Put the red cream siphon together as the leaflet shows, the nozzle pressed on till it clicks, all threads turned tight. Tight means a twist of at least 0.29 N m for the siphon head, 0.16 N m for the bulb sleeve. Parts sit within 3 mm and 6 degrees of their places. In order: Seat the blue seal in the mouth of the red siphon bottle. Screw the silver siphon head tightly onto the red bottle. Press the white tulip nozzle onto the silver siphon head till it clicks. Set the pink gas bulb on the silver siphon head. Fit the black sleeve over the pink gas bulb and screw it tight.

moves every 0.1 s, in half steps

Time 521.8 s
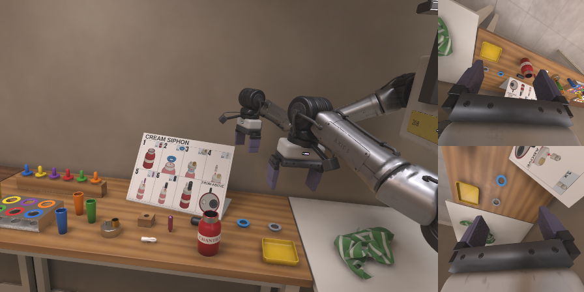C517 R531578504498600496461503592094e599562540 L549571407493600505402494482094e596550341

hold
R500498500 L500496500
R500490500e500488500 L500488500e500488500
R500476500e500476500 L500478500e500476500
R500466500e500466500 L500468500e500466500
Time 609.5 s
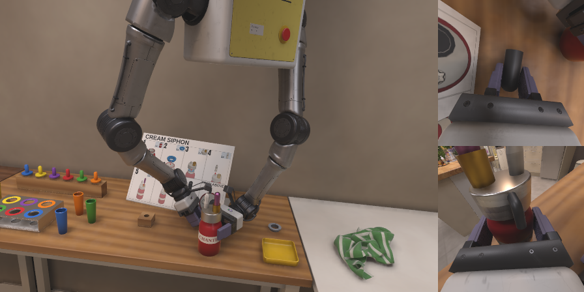C517 R502632449429509430429500571073e562551475 L492649484555582486474500403031e434553443

hold
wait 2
L500496500
L498484496496496502500
L494468491492488501500
L489450484482474501500
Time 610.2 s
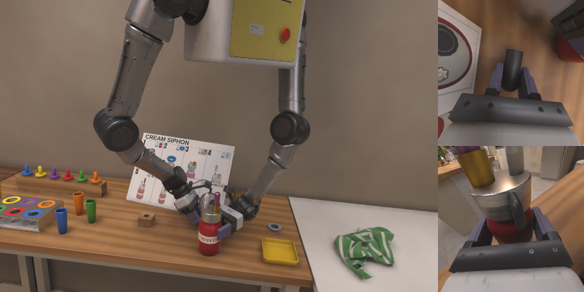C517 R502632449429509430429500571073e562551475 L491645484555582485478497402030e431552441

L487438478469462502500
L486430472460452503500
L487428468456446505500
L488430466454444505500
L491434466452444504500
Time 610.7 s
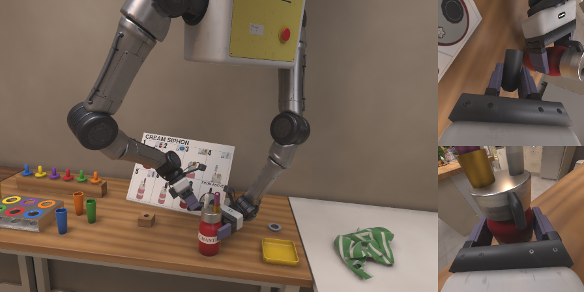C517 R502632449429509430429500571073e562551475 L488627476559579482522463409030e421547427

L494438468449444504500
L497440468449444504500
L498442469450446507500
L500444467450446507500
L504446468448448506500
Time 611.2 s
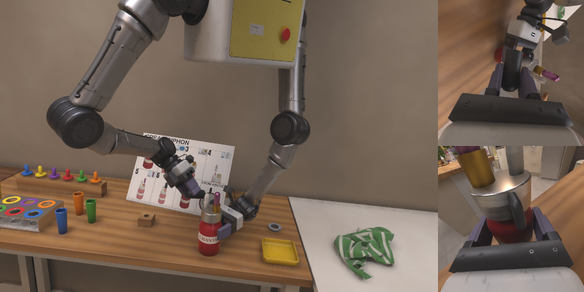C517 R502632449429509430429500571073e562551475 L487610468565573480561434456030e417542414

L507448468447448508500
L508448469446450509500e494484468
L511450468446450509500
L514452471446450509500
L518452469444450508500
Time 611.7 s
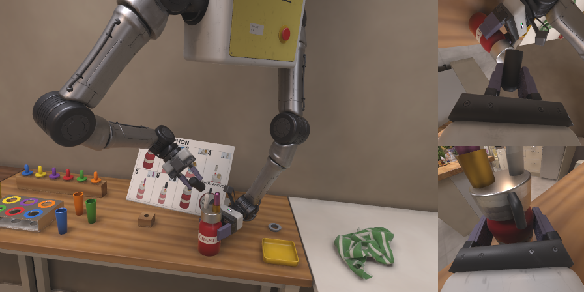C517 R502632449429509430429500571073e562551475 L489597459570567476572434524030e417538404

L523454470443452510500
L528458469443454510500
L536464472444456511500
L540468473444458511500
L542478477449462512500
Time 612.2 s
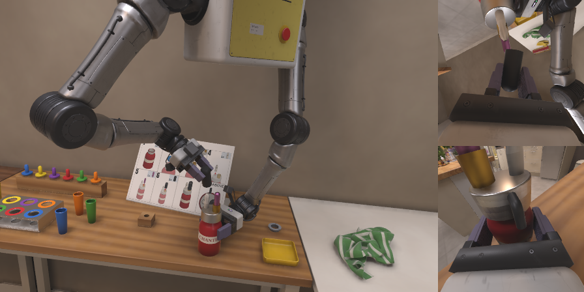C517 R502632449429509430429500571073e562551475 L498586451575561473554468578030e421537396

L540488480456466509500
L534498485462474507500
L527506490471480506500
L518512496482486504500
L511514496490494503500
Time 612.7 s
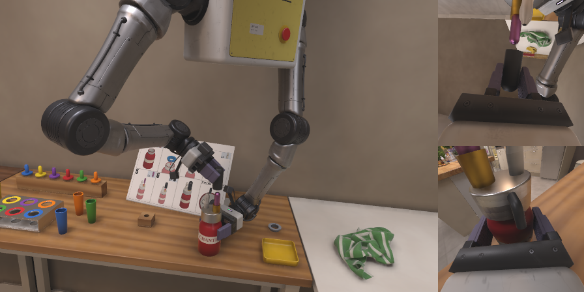C517 R502632449429509430429500571073e561551476 L506586448577557472535498594030e429540393

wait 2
L500500500
hold
L499502502500498500500
L497508500
L497514500501500498500
